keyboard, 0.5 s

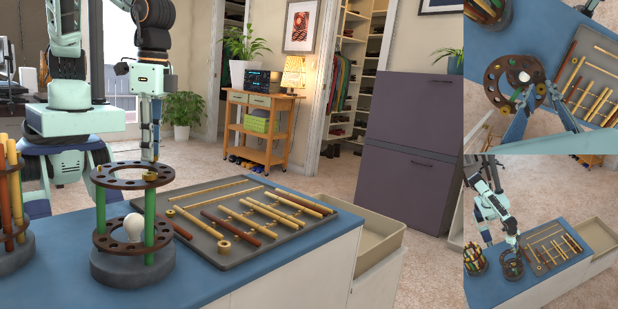R -164 187 710, -1 100 1, 15 0 99, 24. Base. Camera 1131, 2 25 97, 100 -7 0

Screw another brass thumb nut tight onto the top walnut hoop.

> e61 x24
